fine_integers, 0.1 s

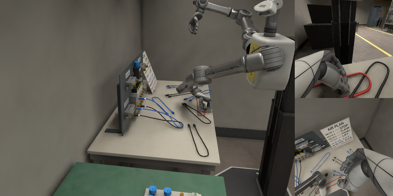R 464 -498 505, -13 74 -66, 60 -47 -64, 24, tips 15 30 134, 25 71 135, 6 70 135, -11 71 131. L 359 -106 3, -3 56 -83, 100 6 0, 0, tips 18 -39 122, 20 -57 124, 7 -47 73, -11 -44 65. Base. Camera 471 1555 759, 16 -91 -37, -99 -17 0
46379,-49768,50494,-21582,-8005,-1898,2375,1523,3050,13443,2474,7052,13512,638,7038,13507,-1121,7114,13138,35918,-10633,309,-18218,-19306,-5602,0,1783,-3923,12185,1978,-5702,12351,708,-4700,7290,-1079,-4368,6476,0,0,0

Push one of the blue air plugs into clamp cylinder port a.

46380,-49775,50495,-21583,-8004,-1897,2382,1537,2991,13365,2479,7069,13516,638,7095,13524,-1123,7109,13141,35865,-10514,163,-18220,-19284,-5586,0,1983,-5623,11535,2328,-4101,11401,706,-4698,7072,-1080,-4476,6174,-3,-1,-1
